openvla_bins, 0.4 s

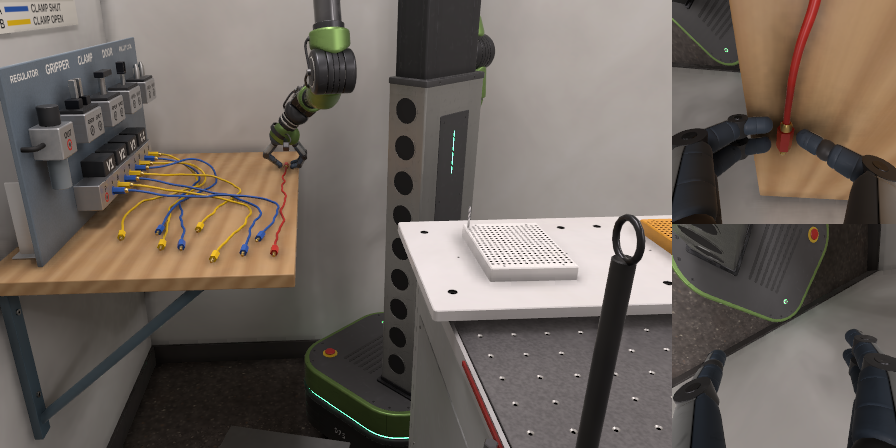R 331 30 1867, -37 80 48, -89 -45 6, 126, tips 0 -75 146, 12 74 147, -12 74 147. L -154 -177 1778, 0 80 60, -100 2 -3, 23, tips 0 21 130, 12 -19 130, -12 -20 130. Base. Camera 1346, -1 -93 -37

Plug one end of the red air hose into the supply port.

128 128 128 128 128 128 255 128 128 128 128 128 128 128 128 128 128 128 128 128 128 128 24 128 123 128 128 132 128 128 133 128 128 128 128
